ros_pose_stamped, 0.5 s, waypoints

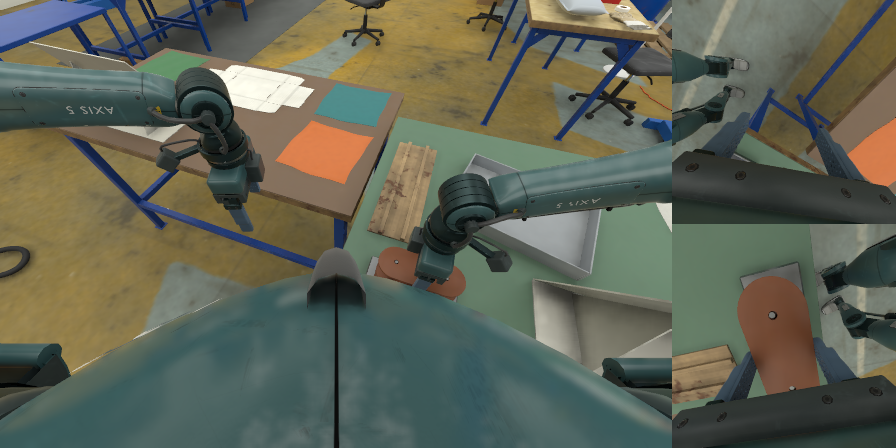R 317 -169 950, 0 1 -100, -93 36 0, 71. L 414 166 1034, 0 0 -100, 100 4 0, 86. Base. Head 0 55. Camera 102 0 1418, 57 0 -82, 0 -100 0
right_pose: {position: {x: 0.3166, y: -0.1687, z: 0.9496}, orientation: {x: -0.568, y: 0.823, z: 0.004, w: 0.001}}
right_gripper: {position: 0.0713}
left_pose: {position: {x: 0.4140, y: 0.1663, z: 1.0335}, orientation: {x: 0.693, y: 0.721, z: 0.001, w: 0.001}}
left_gripper: {position: 0.0863}
base: {forward: 0.0000, left: 0.0000, turn_left: 0.000}
head: {pan: 0.001, tilt: 0.960}

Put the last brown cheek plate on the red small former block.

right_pose: {position: {x: 0.3174, y: -0.1689, z: 0.9460}, orientation: {x: -0.568, y: 0.823, z: 0.004, w: 0.002}}
right_gripper: {position: 0.0669}
left_pose: {position: {x: 0.4139, y: 0.1662, z: 1.0335}, orientation: {x: 0.693, y: 0.721, z: 0.001, w: 0.001}}
head: {pan: 0.001, tilt: 0.959}
